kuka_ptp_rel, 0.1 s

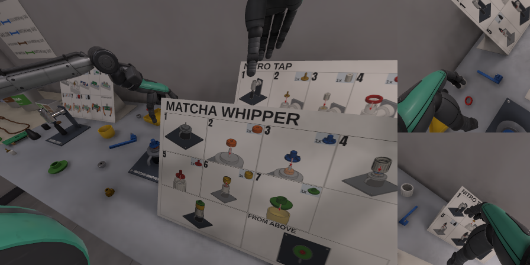R joints 122 11 -65 87 -111 109 -112, 513 44 1131, 0 0 -100, 100 0 0, 96, tips 15 -12 123, 21 106 124, 4 106 125, -13 107 122, -28 104 102. L joints -3 104 26 113 102 -55 5, 521 315 962, 1 -1 -100, -92 40 -1, 78, tips 15 0 124, 24 -93 125, 6 -93 125, -10 -40 66, -21 -39 60. Torso joints 155. Base. Head 22 27. Camera 192 34 1204, 69 33 -64, 36 -93 -9

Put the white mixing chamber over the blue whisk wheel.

R: PTP_REL {A1 0.02, A2 0.01, A3 0.02, A4 0.05, A5 0.01, A6 0.03, A7 0.04}
L: PTP_REL {A1 -4.77, A2 4.77, A3 1.93, A4 -4.53, A5 3.08, A6 2.88, A7 -0.70}
L: GRIP(80.2)
